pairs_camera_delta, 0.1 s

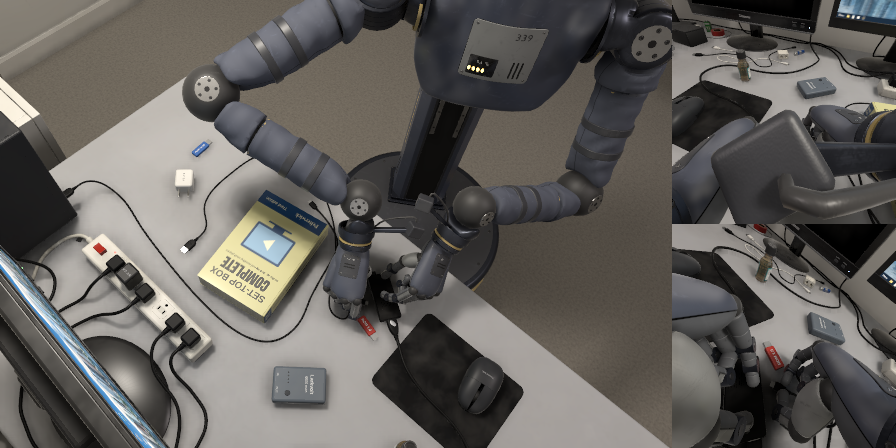R 41 151 1091, 7 53 85, -29 82 -49, 0, tips 18 35 106, 20 56 109, 7 45 63, -10 42 56, -22 42 51. L 97 114 1073, -65 27 71, 5 -92 39, 12, tips 15 -28 125, 15 -66 125, 6 -43 74, -10 -40 66, -22 -39 59. Base. Camera 1028, 7 -47 -88

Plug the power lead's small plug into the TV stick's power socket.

R: position x=-2 y=-3 z=+1 rotation rx=+0.2 ry=-1.3 rz=-2.4 grip=-1 thumb thumb_x=+1 thumb_y=+7 thumb_z=-3 index index_x=+1 index_y=-7 index_z=-4 middle middle_x=+0 middle_y=-1 middle_z=+0 ring ring_x=+0 ring_y=+0 ring_z=+0 little little_x=+1 little_y=-1 little_z=+0 | L: position x=+6 y=-6 z=+3 rotation rx=-2.1 ry=-4.8 rz=-7.3 grip=+1 thumb thumb_x=+0 thumb_y=+0 thumb_z=+0 index index_x=-1 index_y=+0 index_z=+0 middle middle_x=+0 middle_y=+0 middle_z=-1 ring ring_x=+0 ring_y=+0 ring_z=-1 little little_x=+0 little_y=+0 little_z=+0 | base forward=+0 left=+0 turn_left=+0.0
